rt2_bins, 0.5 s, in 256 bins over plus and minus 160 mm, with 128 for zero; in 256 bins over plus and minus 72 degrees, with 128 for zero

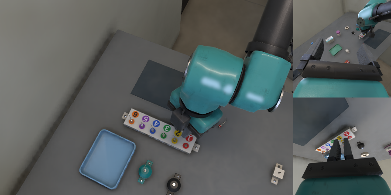R 824 66 61, 21 6 -98, -9 100 4, 13. L 559 246 293, 97 -7 -24, -17 -89 -42, 94. Camera 968 188 656, -17 -35 -92, -83 55 -6

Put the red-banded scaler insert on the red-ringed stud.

0 113 137 142 166 139 79 169 128 128 128 128 128 128 0
